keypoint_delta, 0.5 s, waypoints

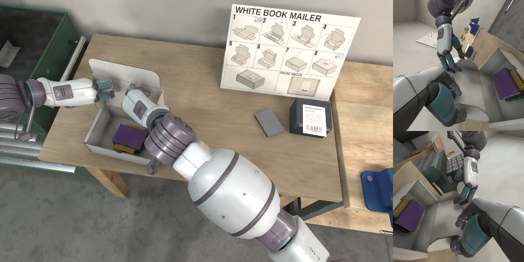R -119 631 415, 14 76 63, -83 -26 50, 38, tips 23 28 153, 30 87 154, 5 87 154. L -276 634 456, 15 77 62, -97 24 -6, 39, tips 22 -28 153, 30 -87 155, 6 -87 154. Base. Camera 1698, 2 89 46, 100 -2 0

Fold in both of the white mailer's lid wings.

R501501501496499501503502497t500504499i500500500m501500500 L500500501504500500495503499t500496499i500500500m500500500 B500500500
